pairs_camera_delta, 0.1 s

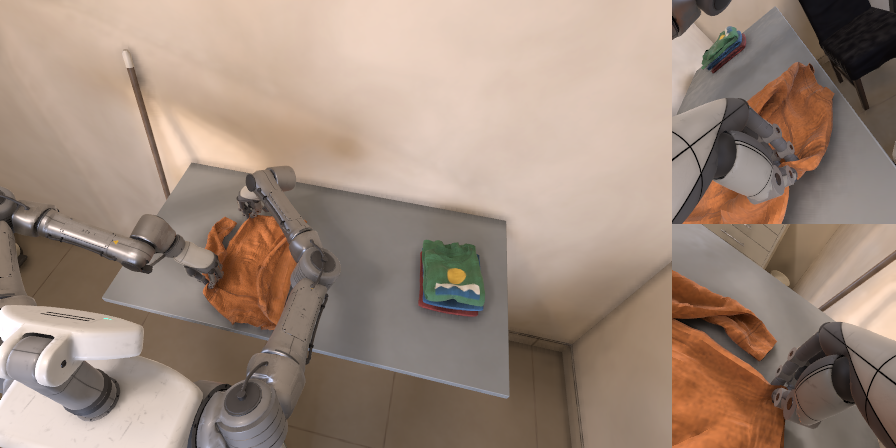R -282 -31 1387, -5 60 80, -94 -31 17, 0, tips 19 51 131, 25 63 135, 7 59 134, -11 57 131. L -377 168 1203, -4 61 79, -99 -10 3, 0, tips 18 -48 132, 27 -62 136, 6 -60 135, -11 -56 131. Base. Camera 1104, 1 -62 -79

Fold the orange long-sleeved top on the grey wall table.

R: position x=+3 y=-2 z=-3 rotation rx=+0.8 ry=-2.4 rz=+0.6 thumb thumb_x=+2 thumb_y=+24 thumb_z=-13 index index_x=-4 index_y=-21 index_z=-9 middle middle_x=-1 middle_y=-9 middle_z=-4 ring ring_x=+0 ring_y=+0 ring_z=+0 | L: position x=+10 y=-3 z=-8 rotation rx=+0.2 ry=-2.3 rz=+2.7 grip=+1 thumb thumb_x=+3 thumb_y=-29 thumb_z=-15 index index_x=-6 index_y=+21 index_z=-9 middle middle_x=+0 middle_y=+10 middle_z=-4 ring ring_x=+0 ring_y=+0 ring_z=+0 | base forward=+0 left=+0 turn_left=+0.0
